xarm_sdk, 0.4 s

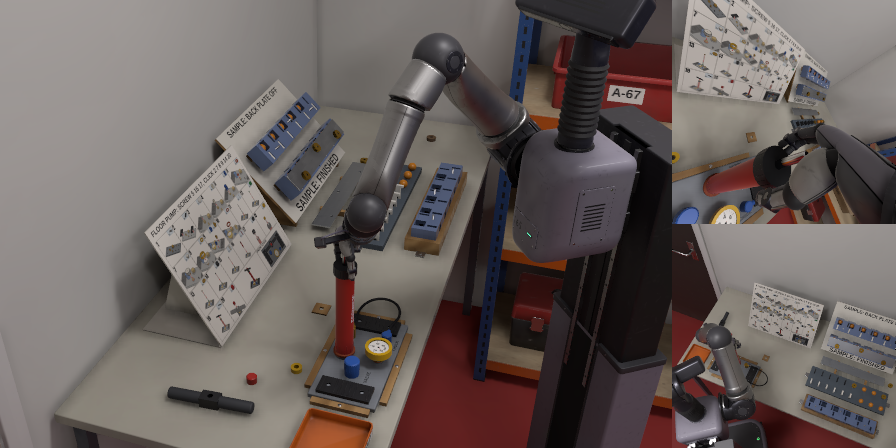R 428 -130 240, 0 0 -100, -7 -100 0, 56, tips 9 5 104, 20 73 105, 6 73 106, -8 35 49. Base. Camera 814 1074 1126, -25 -81 -53, -96 29 0
arm.set_servo_cartesian([428.4, -130.4, 239.9, -180.0, 0.0, -4.1])
arm.set_gripper_position(591)
arm.move_thumb(9.3, 4.6, 104.3)
arm.move_index(20.3, 73.3, 105.3)
arm.move_middle(5.7, 73.0, 105.7)
arm.move_ring(-8.2, 35.0, 48.9)
base.move(0.0, 0.0, 0.0)

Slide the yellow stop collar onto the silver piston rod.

arm.set_servo_cartesian([428.6, -130.7, 245.6, -180.0, 0.0, -4.1])
arm.set_gripper_position(640)
arm.move_thumb(11.5, 2.5, 104.3)
arm.move_index(20.0, 75.8, 105.2)
arm.move_middle(5.7, 76.2, 105.7)
arm.move_ring(-8.2, 33.9, 55.3)
base.move(0.2, 0.1, 0.0)
